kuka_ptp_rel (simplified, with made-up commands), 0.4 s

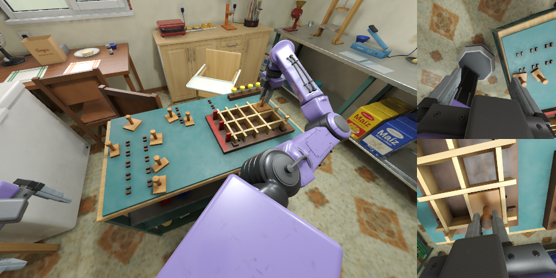R joints 112 115 91 86 -46 -142 -34, 237 -710 133, 0 0 -100, 85 -53 0, 22. L joints 159 33 52 116 -9 -95 116, 370 110 251, 0 0 -100, 48 -88 0, 94. Torso joints 672. Base. Head -52 52. Camera 96 -60 561, 38 -49 -78, -79 -61 0

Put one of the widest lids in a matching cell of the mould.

R: PTP_REL {A1 3.33, A2 1.70, A3 -6.03, A4 1.07, A5 -5.78, A6 6.14, A7 -4.42}
R: GRIP(0.0)
